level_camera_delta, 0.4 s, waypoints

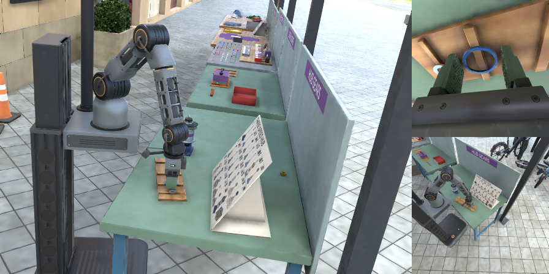R -45 737 1366, 0 100 0, -7 0 100, 57. Base. Camera 1617, 4 37 93, 99 -11 0

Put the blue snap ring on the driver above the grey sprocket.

R500499500500500500460
